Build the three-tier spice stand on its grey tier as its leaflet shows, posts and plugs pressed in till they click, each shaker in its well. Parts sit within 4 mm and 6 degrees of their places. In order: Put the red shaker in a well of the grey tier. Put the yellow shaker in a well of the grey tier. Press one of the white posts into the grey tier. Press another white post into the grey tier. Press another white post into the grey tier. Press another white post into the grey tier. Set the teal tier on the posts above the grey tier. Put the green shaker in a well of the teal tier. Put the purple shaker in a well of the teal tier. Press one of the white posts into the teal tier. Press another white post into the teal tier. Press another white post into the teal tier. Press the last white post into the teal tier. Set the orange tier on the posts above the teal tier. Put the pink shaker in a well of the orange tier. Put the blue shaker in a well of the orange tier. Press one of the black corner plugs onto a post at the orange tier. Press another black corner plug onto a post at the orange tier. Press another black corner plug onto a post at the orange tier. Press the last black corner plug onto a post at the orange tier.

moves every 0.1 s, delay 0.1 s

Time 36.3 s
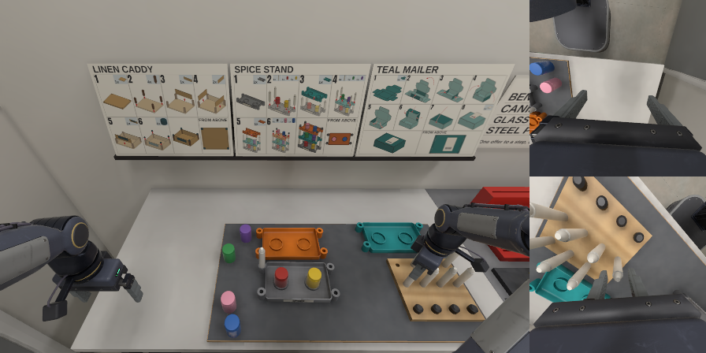C541 R609674340500600500430500428037e598558285 L412646309500600500400500499110e420539248 E500541

R500522499
R500511499
R500503499
hold
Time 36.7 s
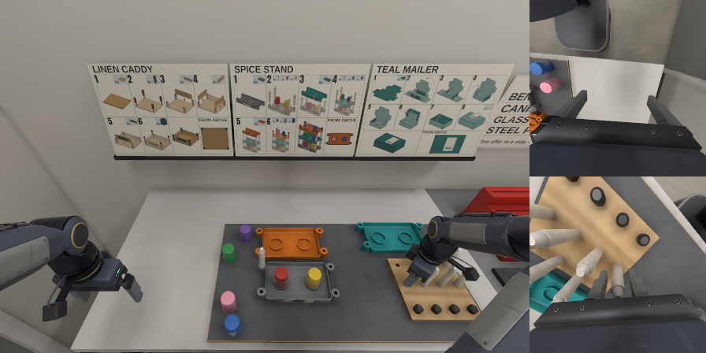C541 R609682339500600500430500428037e600563290 L412646309500600500400500499110e420539247 E500541

R499499499500500500463
hold
hold
hold
hold
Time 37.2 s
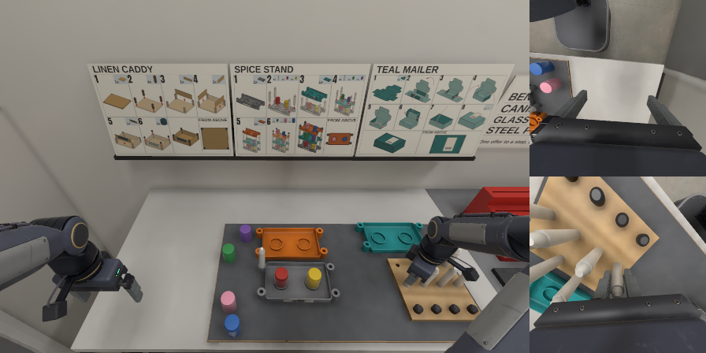C541 R609682339500600500430500428019e600563290 L412646309500600500400500499110e420539247 E500541

hold
R500497500
R500487500
R498474499
R488462498
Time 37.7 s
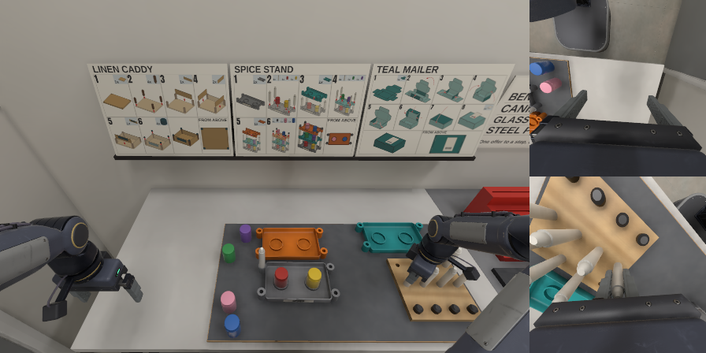C541 R609680340500600500430500428018e599562289 L412646309500600500400500499110e420539247 E500541

R476457497
R463461497
R453470496
R447478495e485486489
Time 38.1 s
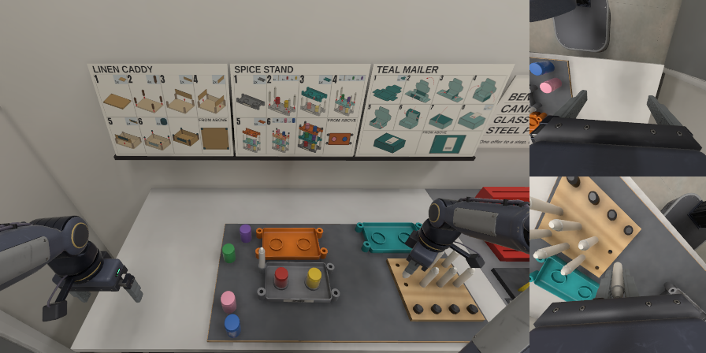C541 R600664339500600500430500428018e593553281 L412646309500600500400500499110e420539248 E500541

R446485495
R445490495
R443492495
R444495495
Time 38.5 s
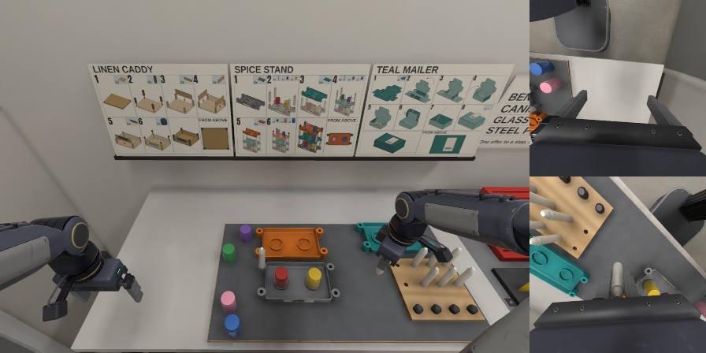C541 R577657337500600500430500428018e586547278 L412646309500600500400500499110e420539248 E500541

R443497495
R443499495
R443501494
R444503495
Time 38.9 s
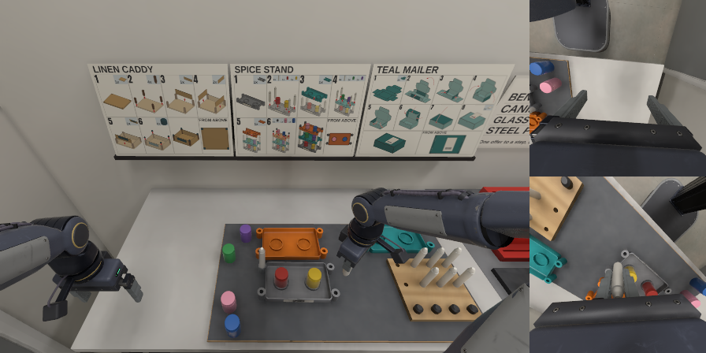C541 R553655335500600500430500428018e580546282 L412646309500600500400500499110e420539248 E500541

R445505495
R444506495
R444508495
R445511495
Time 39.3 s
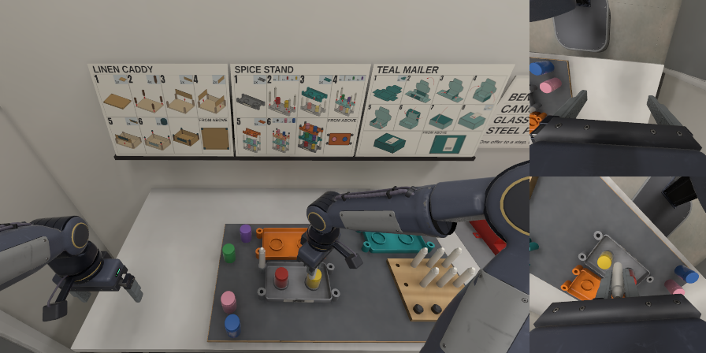C541 R529658333500600500430500428018e571548291 L412646309500600500400500499110e420539247 E500541

R446514495
R449517495e465514526
R455520496
R469520497
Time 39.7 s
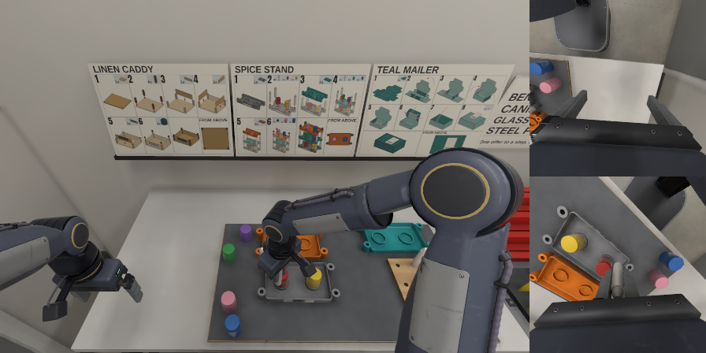C541 R506664331500600500430500428018e556552302 L412646309500600500400500499110e420539247 E500541

R484518498
R494510499
R499503499
hold
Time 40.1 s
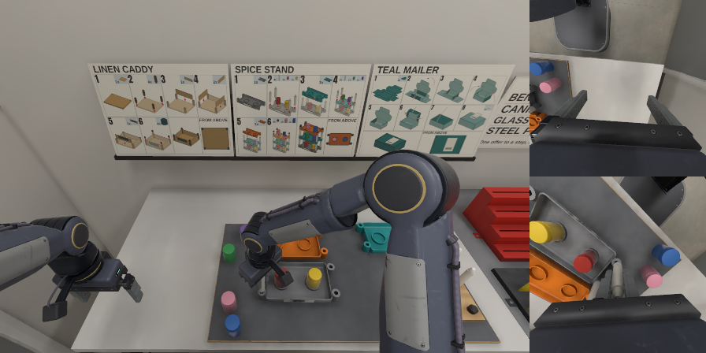C541 R497671330500600500430500428018e547557308 L412646309500600500400500499110e421539247 E500541

hold
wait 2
R502499500
hold
hold
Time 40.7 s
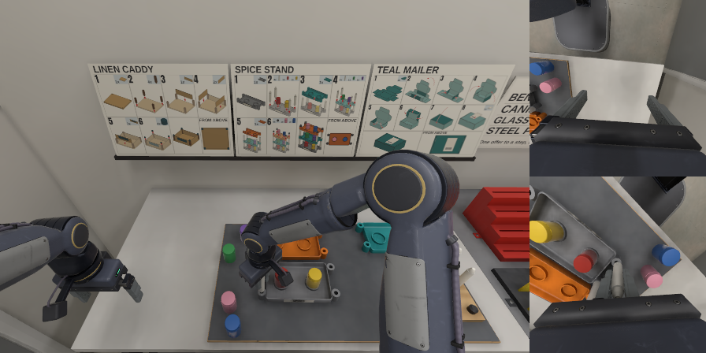C541 R497671331500600500430500428018e547557308 L412646309500600500400500499110e420539247 E500541

hold
R501501501
R502502502
R502504502
R501505500
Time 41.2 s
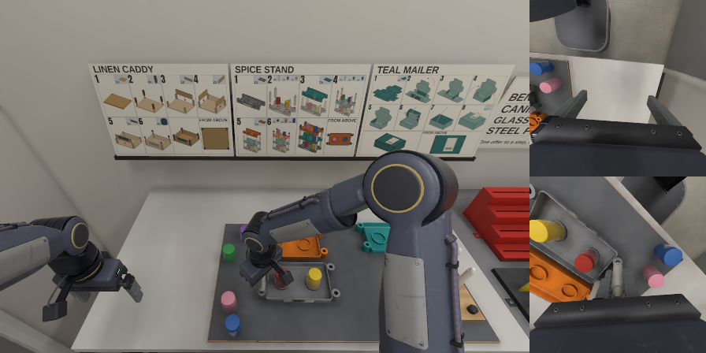C541 R497672331500600500430500428018e547557308 L412646309500600500400500499110e420539247 E500541

R500509499
R501512499
R501513499
R501513499
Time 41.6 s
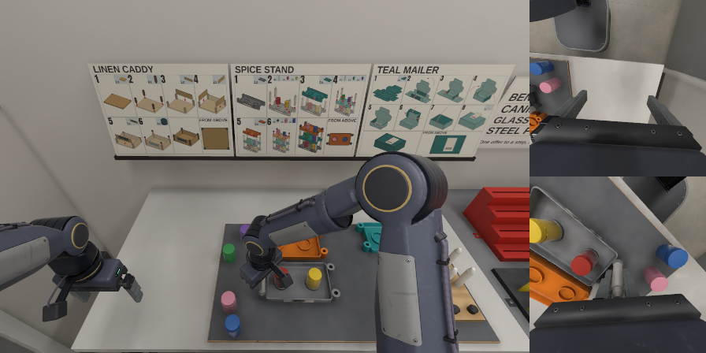C541 R497676331500600500430500428018e546559310 L412646309500600500400500499110e421539247 E500541

R501509499
R502507499
R502507500
hold
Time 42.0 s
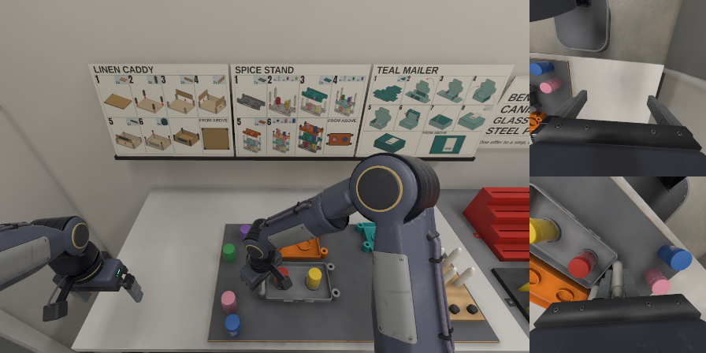C541 R497678332500600500430500428018e544560312 L412647309500600500400500499110e421539248 E500541

R502501500
R502495500
R502494499
hold
hold
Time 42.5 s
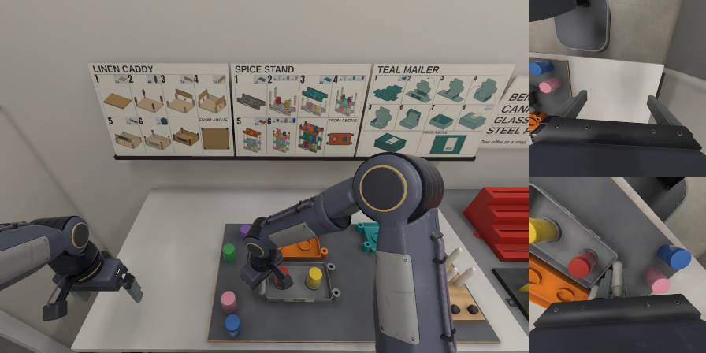C541 R497677331499600500430499428018e545560311 L412646309500600500400500499110e421539247 E500541

hold
hold
R501500500
R501502500501500499515
hold
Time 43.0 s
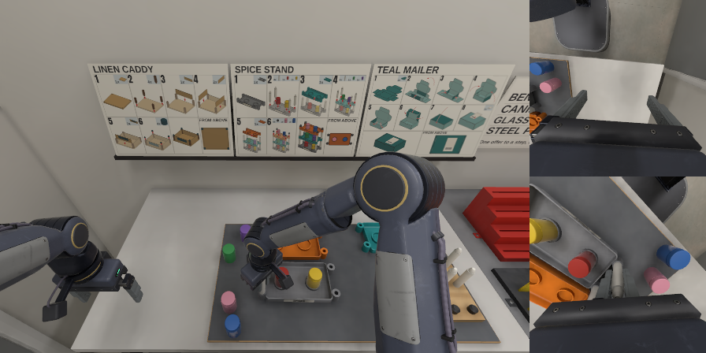C541 R497677331499600500430499428018e545560311 L412646309500600500400500499110e420539247 E500541

R501500499
hold
R501498499
R501489499
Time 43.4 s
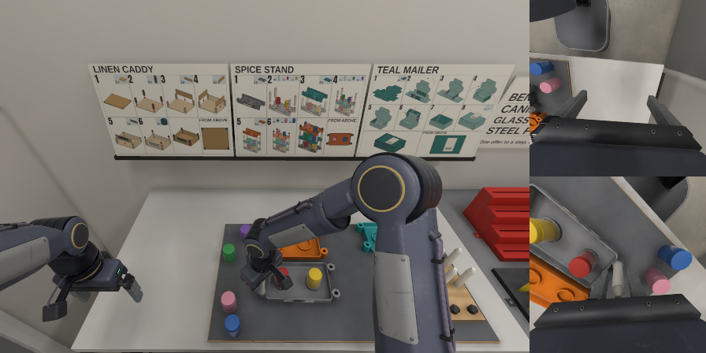C541 R497678332500600500430500428033e545560311 L412646309500600500400500499110e420539247 E500541

R501476499
R503463499
R508455500500500500504
R522459503
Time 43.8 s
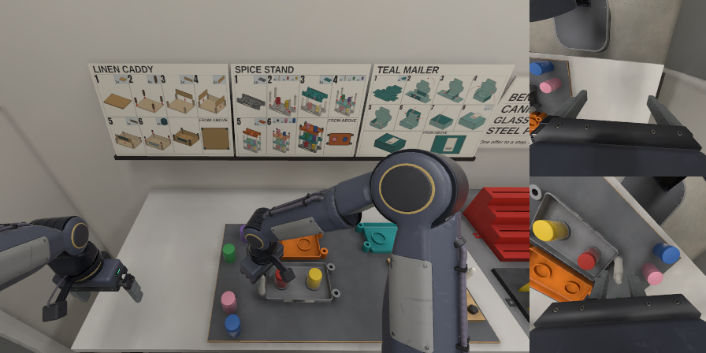C541 R498666332500600501430500428033e549555306 L412646309500600500400500499110e421539247 E500541

R537468506
R547481508
R552488509
R553495509
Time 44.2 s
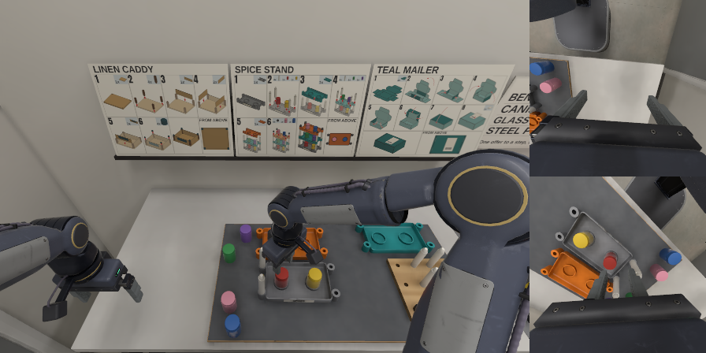C541 R513654335500600500430500428037e562549297 L412646309500600500400500499110e420539248 E500541

R554497509
R554500509
R554502509
R553503510
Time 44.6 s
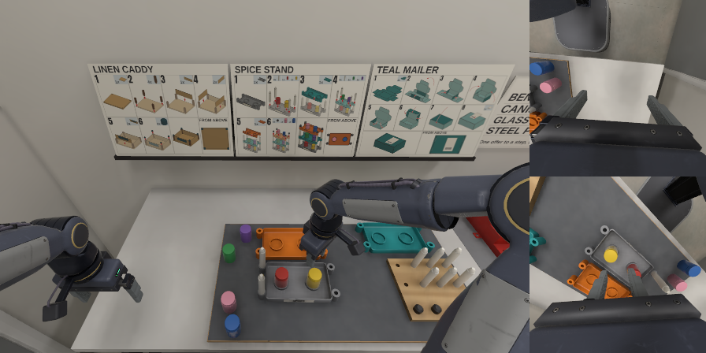C541 R536653339499600500430500428037e573548290 L412646309500600500400500499110e420539248 E500541

R554503510
R553504509
R552505509
R553506509e518508498
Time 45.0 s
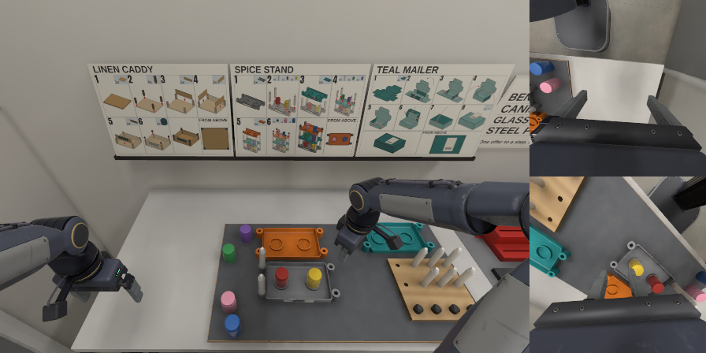C541 R559655344499600500430500428037e581549286 L412646309500600500400500499110e420539248 E500541

R553506509
R553506509
R552506509
R551506509
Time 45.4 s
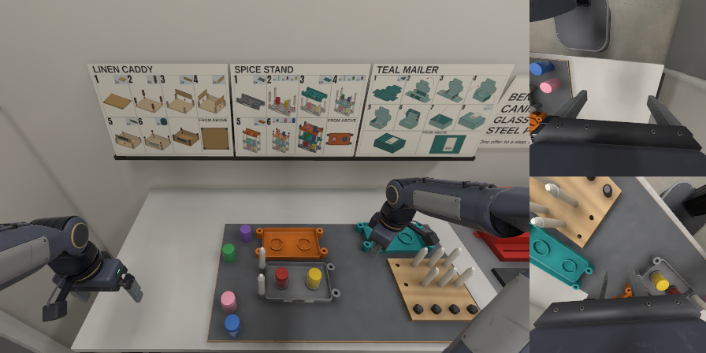C541 R581658348500600500430500428037e588552286 L412646309500600500400500499110e420539247 E500541

R552506509
R553507509
R552506509
R550505509
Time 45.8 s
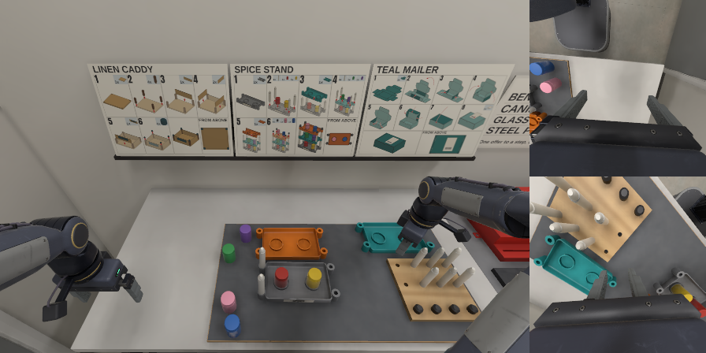C541 R604661353499600500430499428037e595558288 L412646309500600500400500499110e420539247 E500541

R544504508
R534503506
R523502504
R511501501
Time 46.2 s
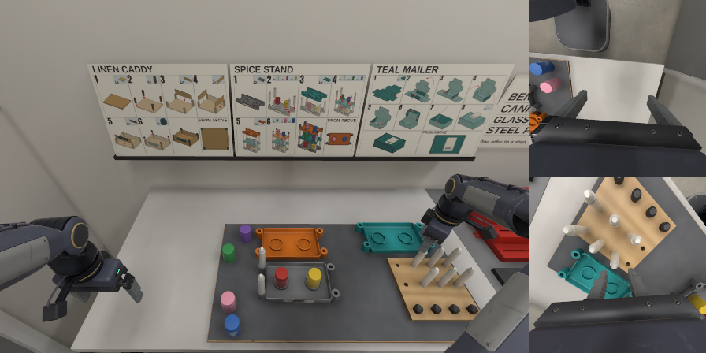C541 R621663356499600500430499429037e601565291 L412646309500600500400500499110e420539247 E500541

R503500499
hold
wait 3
R499499499
R498499499
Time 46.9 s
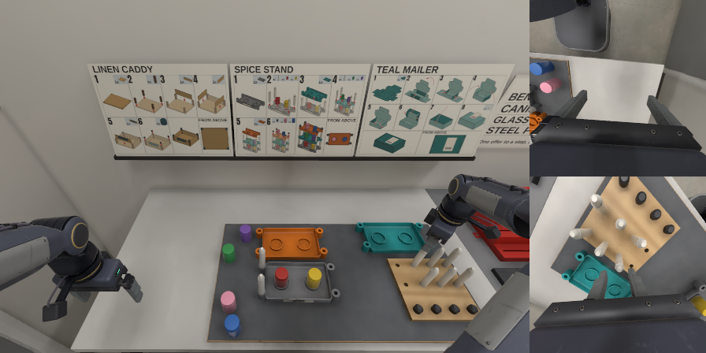C541 R623663357500600500430500429037e602566292 L412646309500600500400500499110e420539247 E500541

hold
hold
hold
R500510498
R499522496
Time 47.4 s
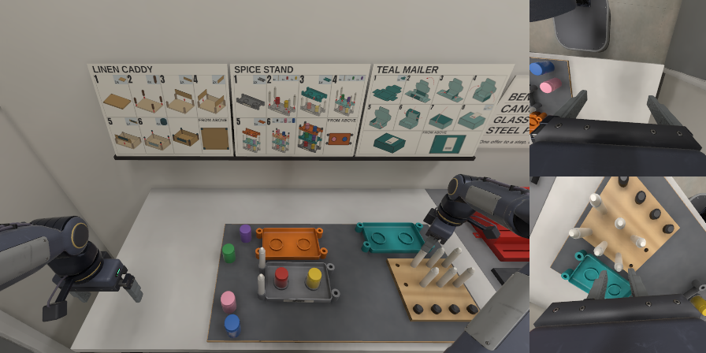C541 R622663357500600500430500429037e602566292 L412646309500600500400500499110e420539247 E500541

R499532496
R499534498
R500530499
R500523499
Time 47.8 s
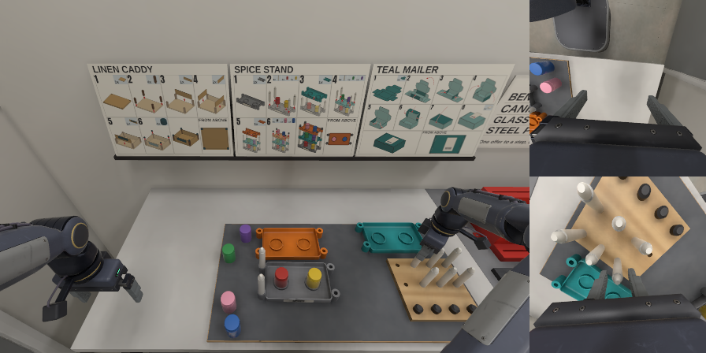C541 R622675356500600500430500429037e604571295 L412646309500600500400500499110e420539247 E500541

R500512499
hold
hold
R499499499500500500463
hold
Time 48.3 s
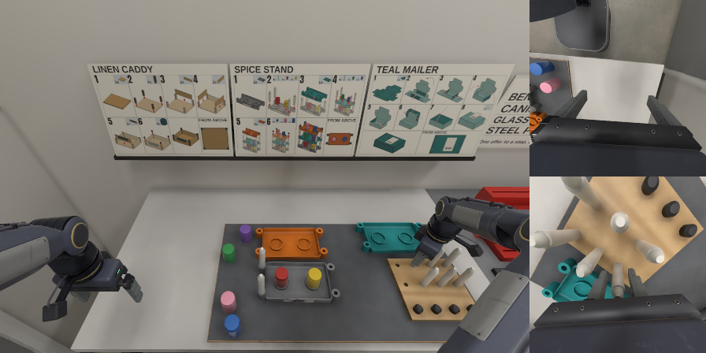C541 R622682356500600500430500429037e605574297 L412646309500600500400500499110e420539247 E500541

hold
hold
hold
hold
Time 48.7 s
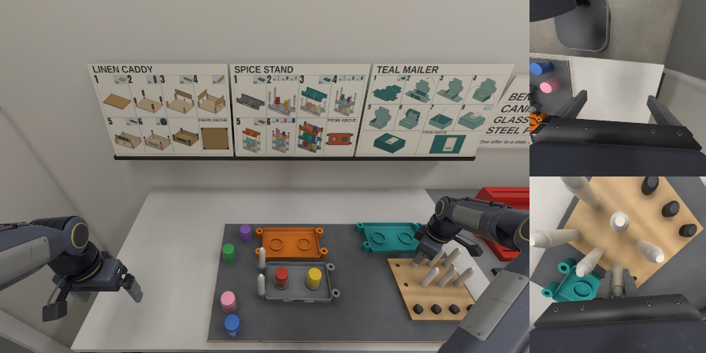C541 R622682356500600500430500429018e605574297 L412646309500600500400500499110e420539247 E500541

R500497500
R499487499
R497476499
R485470498
R471471498
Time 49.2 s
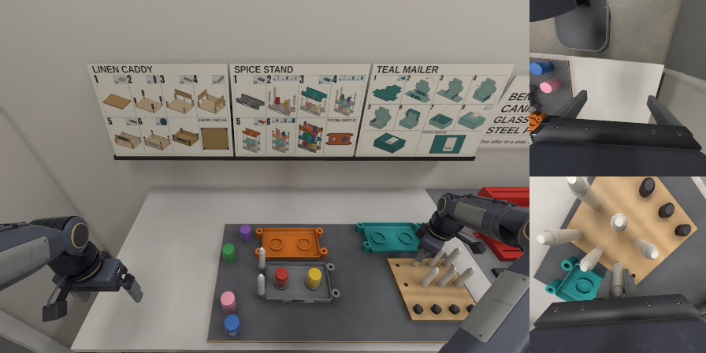C541 R622677356500600500430500429018e604571295 L412646309500600500400500499110e420539247 E500541

R457479497
R448487497e484482496
R444493496e484486499
R444497496e483488502
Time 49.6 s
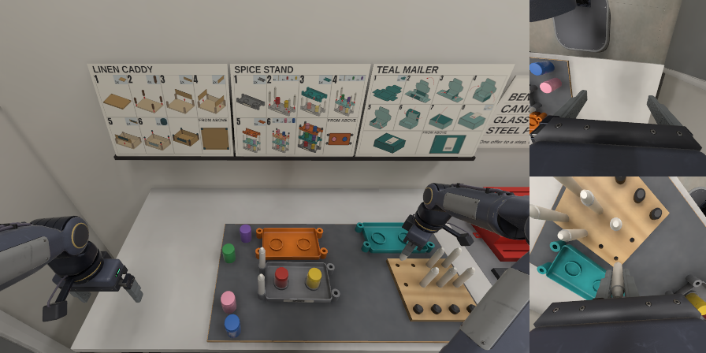C541 R605668355500600500430500428018e597563292 L412646309500600500400500499110e420539247 E500541

R443500496500500500500e482491506
R445501496
R445503496
R444504496
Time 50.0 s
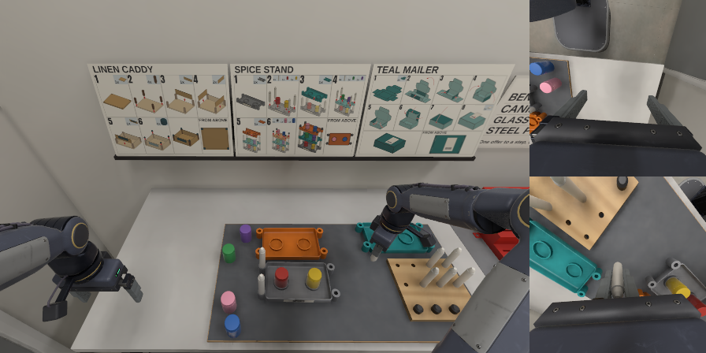C541 R582668353501600500430500429018e590558294 L412646309500600500400500499110e420539247 E500541

R447505496
R450505496
R462504497
R474502498
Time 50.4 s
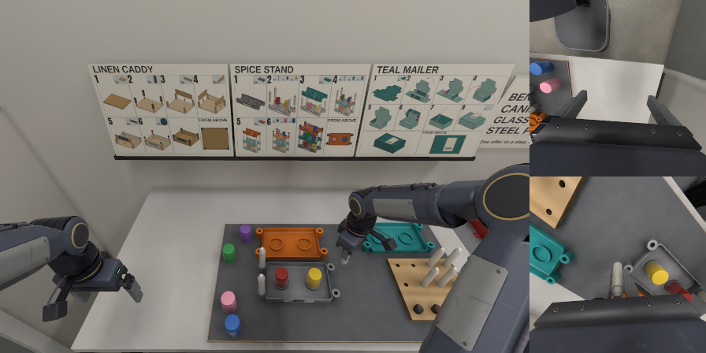C541 R559670352500600500430500429018e581557300 L412646309500600500400500499110e420539247 E500541

R488501498
hold
R500500499
hold
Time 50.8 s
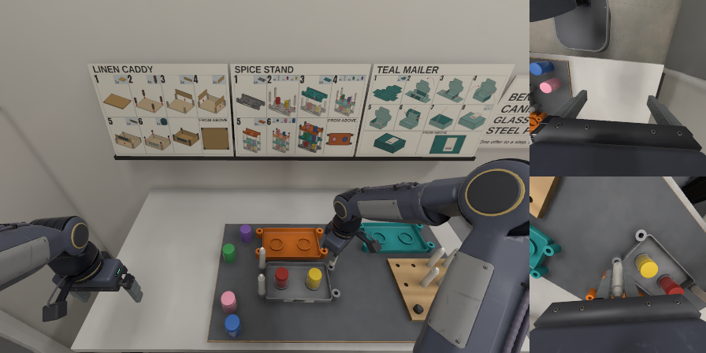C541 R552671351500600500430500429018e578557302 L412646309500600500400500499110e420539247 E500541

hold
R501503500
R502508501
R502511501
R501513500
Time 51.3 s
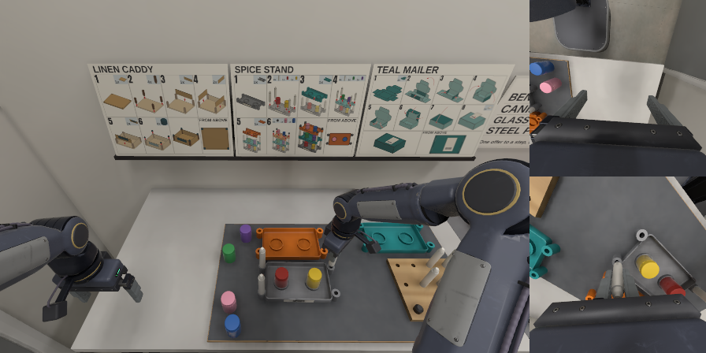C541 R552673352500600500430500428018e578558303 L412646309500600500400500499110e420539247 E500541

R500514499
R500513499
R500509499
R500509499
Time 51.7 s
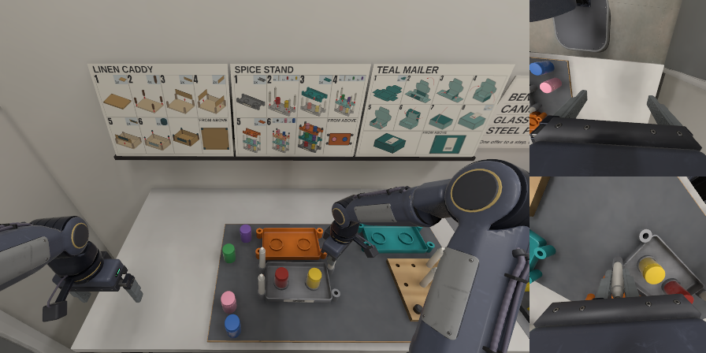C541 R552678352500600500430500428018e577561306 L412646309500600500400500499110e420539248 E500541

hold
R500508499
R500502499
R500497499
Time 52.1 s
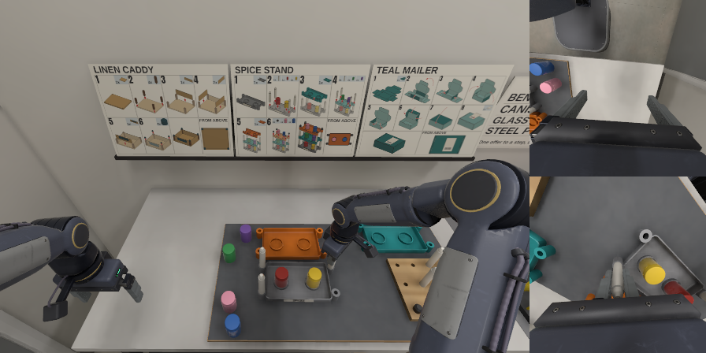C541 R553678353500600501430500428018e577561307 L412646309500600500400500499110e420539248 E500541

R500495499
hold
hold
hold
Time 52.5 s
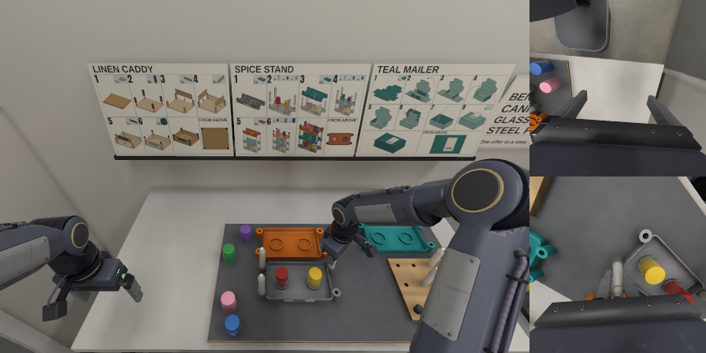C541 R553677352501600500430501429018e577560305 L412646309500600500400500499110e420539247 E500541

hold
R500501499
R500503499500500501515
hold
hold
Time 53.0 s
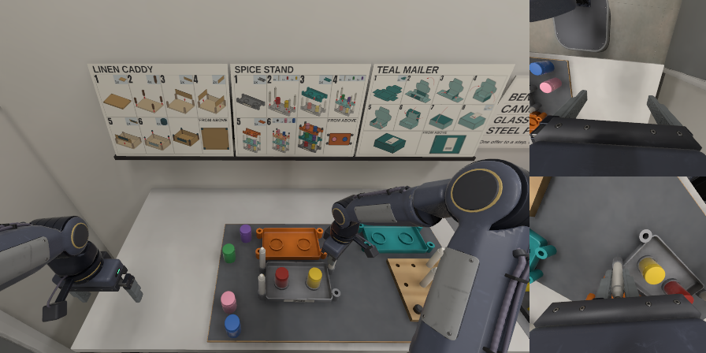C541 R553678352500600501430501429018e577561305 L412646309500600500400500499110e420539247 E500541

hold
hold
hold
R501498499
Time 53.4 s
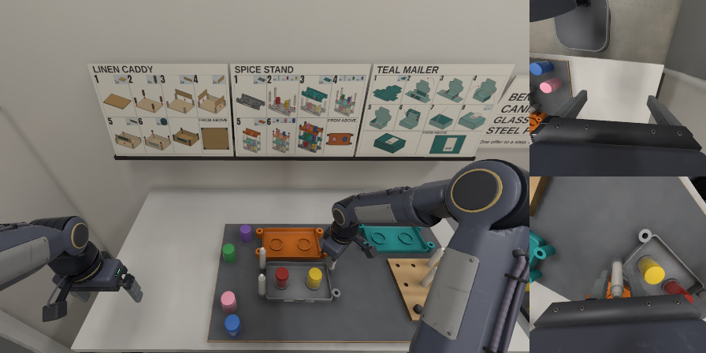C541 R552678352500600500430500429033e577561306 L412646309500600500400500499110e420539247 E500541

R500488499
R500476499
R502464499
R508457498500500501504
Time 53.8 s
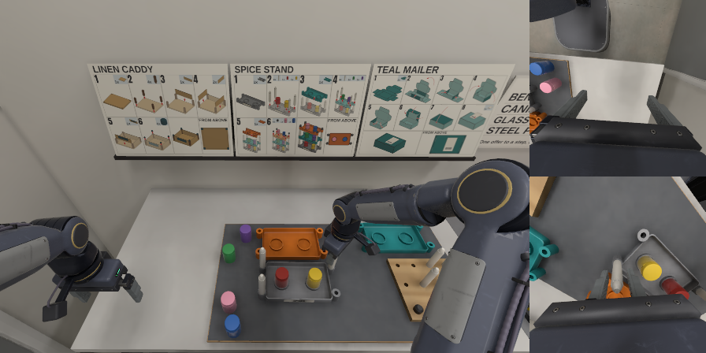C541 R552673352500600500430500429033e577558303 L412646309500600500400500499110e420539247 E500541

R522463495
R537475492
R548486491
R553494490
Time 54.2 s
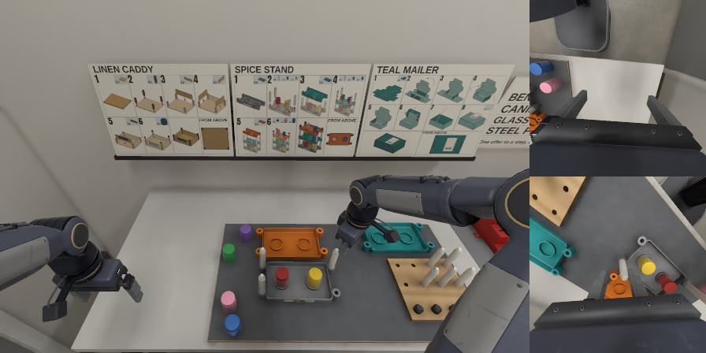C541 R561658350499600501430500429037e582552291 L412646309500600500400500499110e420539247 E500541

R553500490
R554503490500500499500
R553505490
R553506490
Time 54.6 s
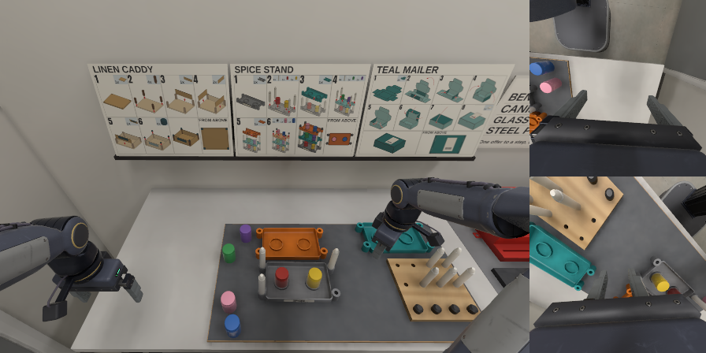C541 R584657347499600500430500429037e588551284 L412646309500600500400500499110e420539248 E500541

R552507490
R552508489
R549508490
R546508491
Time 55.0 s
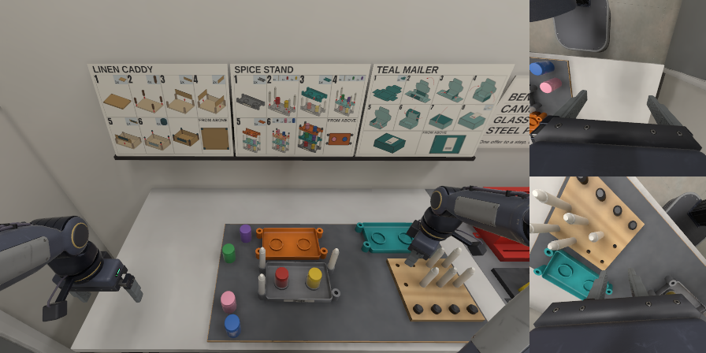C541 R606661343500600500430500428037e594554282 L412646309500600500400500499110e420539248 E500541

R534506493
R524503495
R512501497
hold
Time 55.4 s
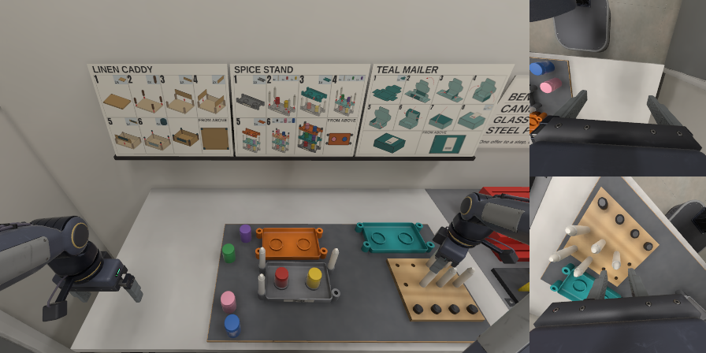C541 R622663340500600500430500428037e599558282 L412646309500600500400500499110e420539248 E500541

hold
hold
R499510498
R498522497e508510506
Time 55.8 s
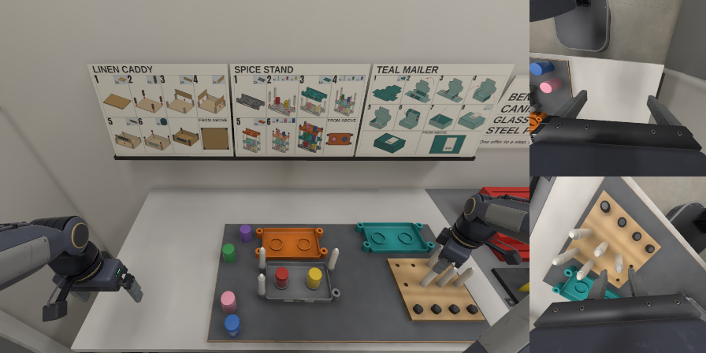C541 R623664340500600500430500429037e600558282 L412646309500600500400500499110e420539248 E500541

R499531498
R500533499
R500530499
R499522499
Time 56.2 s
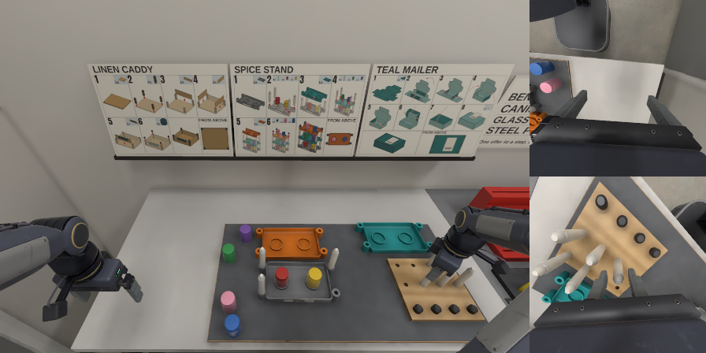C541 R622676340500600500430500429037e603563286 L412646309500600500400500499110e420539248 E500541

R499511499
hold
hold
R500499499500500500463
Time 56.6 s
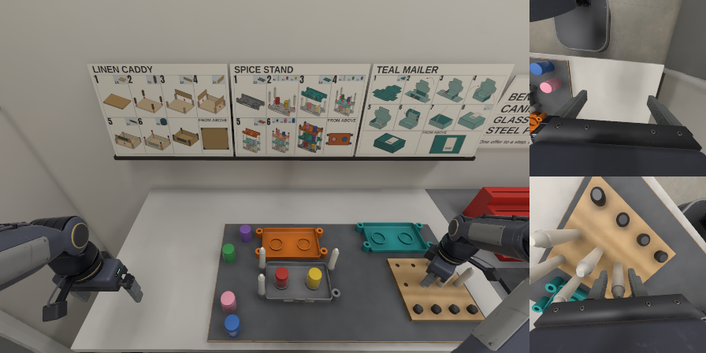C541 R622682340500600500430500429037e605567288 L412646309500600500400500499110e420539247 E500541

hold
hold
hold
hold
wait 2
